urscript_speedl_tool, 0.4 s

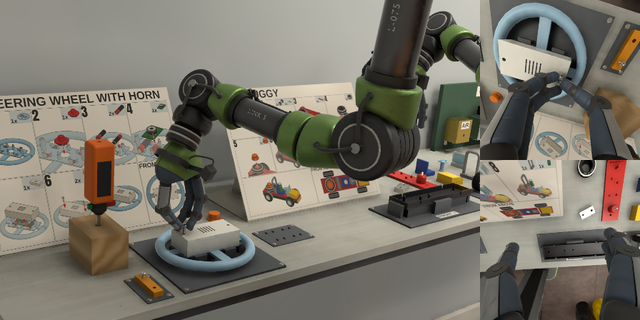R 406 331 1513, -9 99 12, 81 0 59, 126, tips 0 -75 146, 12 74 147, -12 74 147. L -77 450 1096, 9 99 7, -70 11 -71, 0, tips 0 8 145, 12 -10 147, -12 -3 145. Base. Camera 524, 2 28 96, 100 -7 0

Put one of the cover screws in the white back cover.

speedl(in_tool([0.000, 0.000, 0.000, 0.00, 0.00, 0.00]), a=5) # right
rq_move(0) # right
set_thumb([0.000, 0.000, 0.000]) # right
set_index([0.000, 0.000, 0.000]) # right
set_middle([0.000, 0.000, 0.000]) # right
speedl(in_tool([-0.002, 0.001, 0.007, 0.00, 0.00, 0.00]), a=5) # left
rq_move(254) # left
set_thumb([0.000, 0.000, 0.000]) # left
set_index([0.000, 0.000, 0.000]) # left
set_middle([0.000, 0.000, 0.000]) # left
set_base([0.000, 0.000, 0.000])
